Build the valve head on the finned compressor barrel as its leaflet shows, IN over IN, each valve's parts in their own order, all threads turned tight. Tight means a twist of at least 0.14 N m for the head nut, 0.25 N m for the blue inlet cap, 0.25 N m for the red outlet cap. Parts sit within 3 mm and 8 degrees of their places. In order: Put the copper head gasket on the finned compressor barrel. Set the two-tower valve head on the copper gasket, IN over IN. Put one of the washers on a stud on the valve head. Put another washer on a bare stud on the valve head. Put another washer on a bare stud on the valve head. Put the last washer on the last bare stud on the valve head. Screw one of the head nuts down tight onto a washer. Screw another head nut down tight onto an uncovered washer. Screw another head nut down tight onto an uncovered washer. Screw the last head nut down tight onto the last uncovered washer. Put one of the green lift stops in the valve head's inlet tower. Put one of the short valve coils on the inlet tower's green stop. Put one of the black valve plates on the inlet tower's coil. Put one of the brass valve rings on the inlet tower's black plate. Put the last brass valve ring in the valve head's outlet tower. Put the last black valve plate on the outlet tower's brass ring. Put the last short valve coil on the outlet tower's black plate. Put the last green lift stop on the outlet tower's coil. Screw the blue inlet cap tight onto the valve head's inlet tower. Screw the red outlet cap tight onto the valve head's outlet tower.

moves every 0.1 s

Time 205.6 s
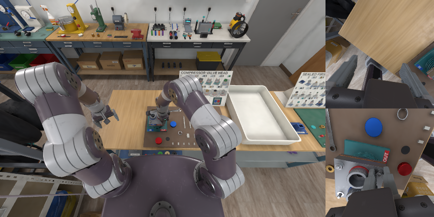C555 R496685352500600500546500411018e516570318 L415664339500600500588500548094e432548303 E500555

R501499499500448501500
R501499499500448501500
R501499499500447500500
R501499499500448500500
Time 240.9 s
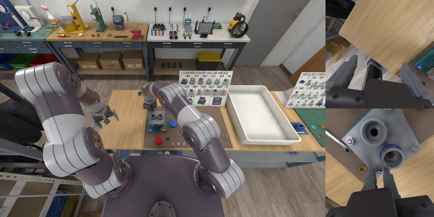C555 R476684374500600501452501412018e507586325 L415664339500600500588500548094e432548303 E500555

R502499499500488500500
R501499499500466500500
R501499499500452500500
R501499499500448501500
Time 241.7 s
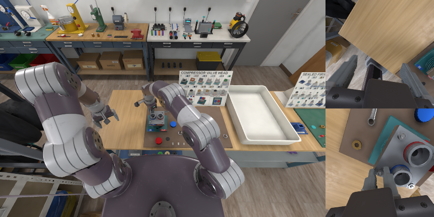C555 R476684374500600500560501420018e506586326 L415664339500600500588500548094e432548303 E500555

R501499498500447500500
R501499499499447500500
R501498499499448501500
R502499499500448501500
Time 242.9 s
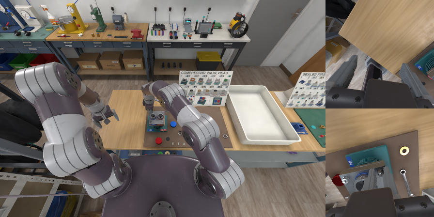C555 R476684373500600499498501600018e507586326 L415664339500600500588500548094e433548303 E500555

R501499499501448500500
R501499499500448501500
R501499499500448501500
R501499499500448501500
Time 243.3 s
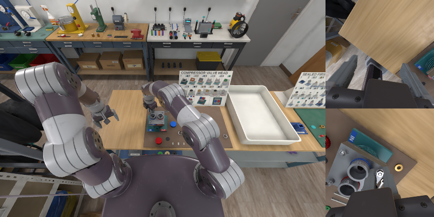C555 R476684374501600500426501567018e506586326 L415664339500600500588500548094e432548303 E500555

R501499499500449500500
R501499499500448500500
R501499499500459501500
R501499499500481501500
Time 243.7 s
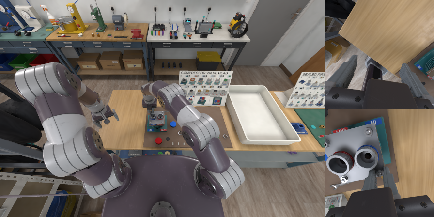C555 R476684374501600500400501501018e506586326 L415664339500600500588500548094e432548303 E500555

hold
hold
hold
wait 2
R502499499
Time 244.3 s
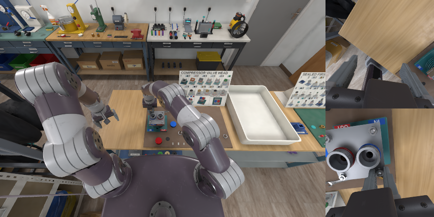C555 R476684374500600500400500497018e506586326 L415664339500600500588500548094e432548303 E500555

hold
hold
hold
R501499498501500500491
hold
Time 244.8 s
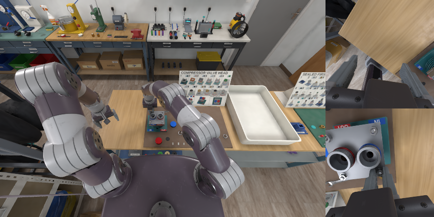C555 R476684374500600500400500497016e506586325 L415664339500600500588500548094e432548303 E500555

R501499499500500500500
hold
R501499499500512500496
R501499499500533500500
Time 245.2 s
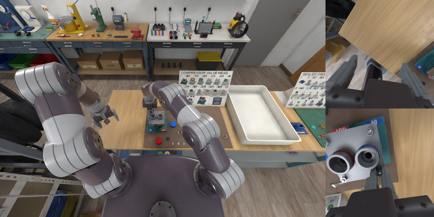C555 R476684374500600500400500504012e506586326 L415664339500600500588500548094e432548303 E500555

R501499498500548500500
R501499498500552500500
R501499498500552499500
R501499498500552499500
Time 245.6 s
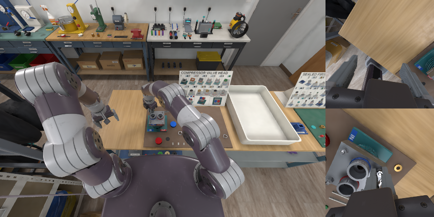C555 R476684374501600500438500579012e506586325 L415664339500600500588500548094e432548303 E500555

R501499498500553500500
R501499498500553500500
R501499498500553500500
R501499498499553500500
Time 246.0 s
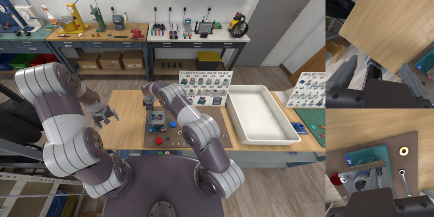C555 R476684373500600500505500600012e506586325 L415664339500600500588500548094e432548303 E500555

R501499498499552500500
R501499498500552500500
R501499498500551500500
R501499498500552500500
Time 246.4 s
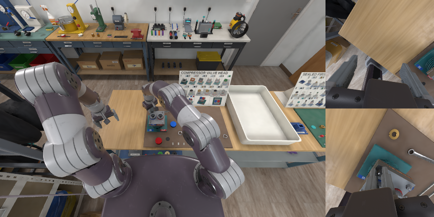C555 R476684373500600500581500558012e507586325 L415664339500600500588500548094e432548303 E500555

R501499498500553500500
R501499499499552500500
R501499499499551500500
R501499499500552500500
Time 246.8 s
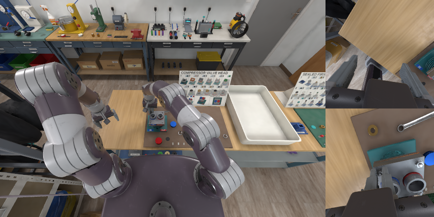C555 R476684374500600499600500492012e507586326 L415664339500600500588500548094e432548303 E500555

R501499499500553499500
R501499499500553499500
R501499499501553500500
R501499499501552500500
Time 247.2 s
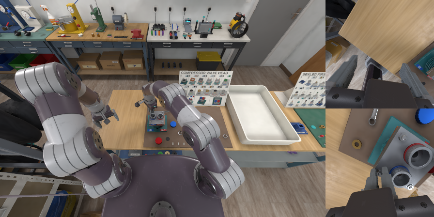C555 R476684374499600500555501416012e507586326 L415664339500600500588500548094e432548303 E500555

R501499499500552500500
R501499499500553500500
R501499499500553499500
R501499499500552499500
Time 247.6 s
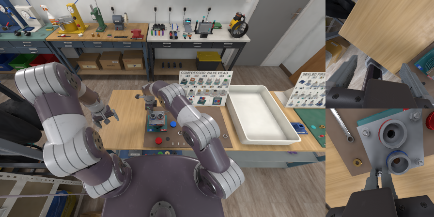C555 R476684374500600500487500401012e507586326 L415664339500600500588500548094e432548303 E500555

R501499499500540500500
R501499499500518500500
hold
hold
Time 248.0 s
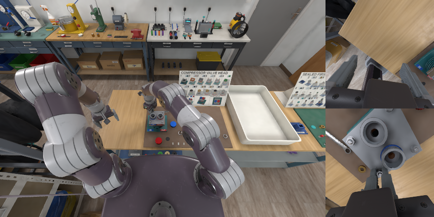C555 R476684374500600500453500412012e506586326 L415664339500600500588500548094e432548303 E500555

R501499499500500500510
R501499499500500500506
hold
hold
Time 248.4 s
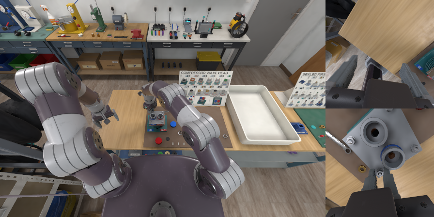C555 R476684374500600500452500412018e506586326 L415664339500600500588500548094e432548303 E500555

R501499498500496500500
R501499498500478501500
R501499499500458501500
R502499499500449500500
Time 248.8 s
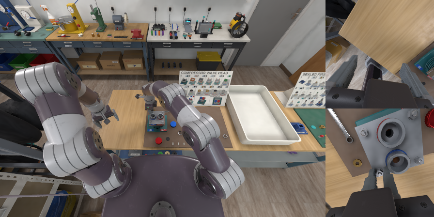C555 R476684374500600500494500400018e507586326 L415664339500600500588500548094e433548303 E500555

R502499499500448500500
R501499499500448501500
R501499499500447501500
R501499499500448501500
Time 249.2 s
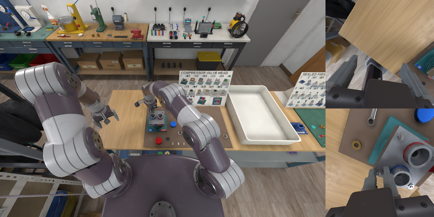C555 R476684374499600500568500427018e507586326 L415664339500600500588500548094e432548303 E500555

R501499499500448501500
R502499499500448500500
R502499498500448500500
R501499498500448500500
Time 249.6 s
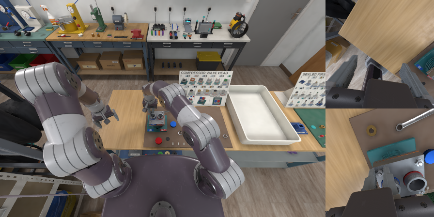C555 R476684373500600499600500499018e507586326 L415664339500600500588500548094e432548303 E500555

R501499499500448500500
R501499499500448501500
R501499499500448501500
R501499499500448500500
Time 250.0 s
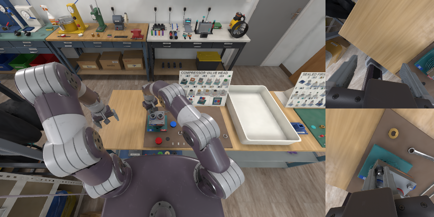C555 R476684374500600499578501563018e507586326 L415664339500600500588500548094e432548303 E500555

R501499499500447500500
R501499499500447500500
R501499499500447501500
R502499498500447501500
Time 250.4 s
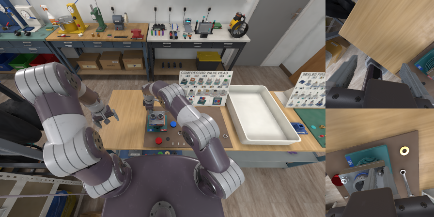C555 R476684373500600499497501600018e507587326 L415664339500600500588500548094e433548303 E500555

R502499499500448500500
R501499499500448500500
R500499499500448501500
R500499499501448501500
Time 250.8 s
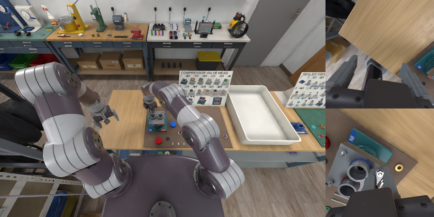C555 R476684374501600500426501568018e506587326 L415664339500600500588500548094e432548303 E500555

R501499499501448501500
R502499499500448500500
R502499499500452500500
R501499499500471501500
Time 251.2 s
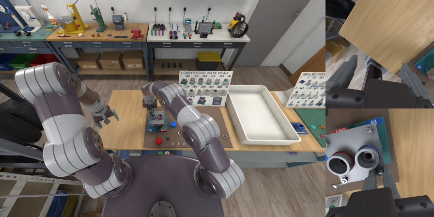C555 R476684374501600500400501501018e506586326 L415664339500600500588500548094e432548303 E500555

R501499499500490500500
R501499499500498500500
hold
hold
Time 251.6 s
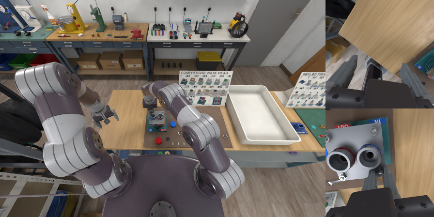C555 R476684374501600500400501497018e506586326 L415664339500600500588500548094e432548303 E500555

R501499499500501500491
hold
hold
hold
R501499499500504500496
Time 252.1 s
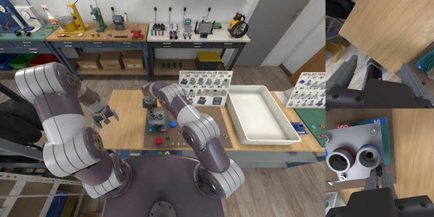C555 R476684374501600500400501497012e506586326 L415664339500600500588500548094e433548303 E500555

R501499499500522500500
R501499499501542500500
R501499499501550500500
R501499499500551499500
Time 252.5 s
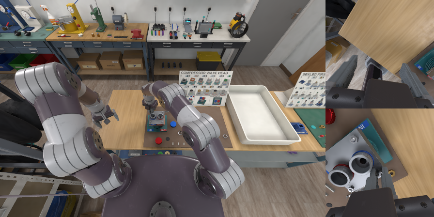C555 R476684374500600501413500549012e506586326 L415664339500600500588500548094e432548303 E500555

R501499499500553499500
R501499499500553500500
R502499499500551500500
R502499499500552500500
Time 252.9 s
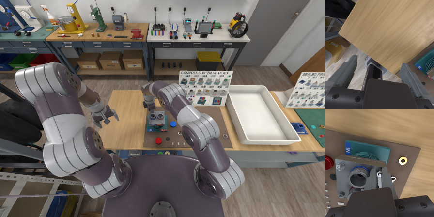C555 R476684374500600500474500597012e506587326 L415664339500600500588500548094e432548303 E500555

R501499498500553499500
R501499498500553499500
R501499498500553500500
R501499498500552500500
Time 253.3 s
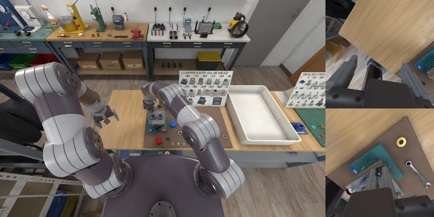C555 R476685373500600500552500585012e506587325 L415664339500600500588500548094e432548303 E500555

R501499498500552500500
R501499498500553500500
R501499498500552500500
R501499498500551500500
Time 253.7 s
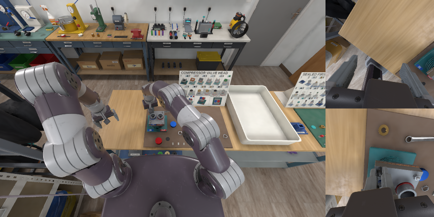C555 R476685374500600500598500521012e506586325 L415664338500600500588500548094e432548303 E500555

R501499498500552500500
R501499498500553500500
R501499498500552500500
R501499498500552500500
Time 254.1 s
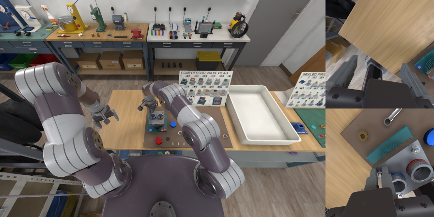C555 R476685374500600500583500444012e507586325 L415664338500600500588500548094e432548303 E500555

R501499498500552500500
R501499498500552500500
R501499499500552500500
R501499499500552500500
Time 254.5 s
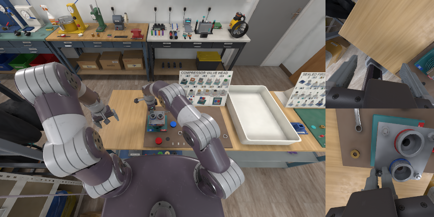C555 R476685374499600500517500401012e507586325 L415664338500600500588500548094e432548303 E500555

R501499499500552500500
R501499499500548500500
R501499499500529500500
R501499499500510500500
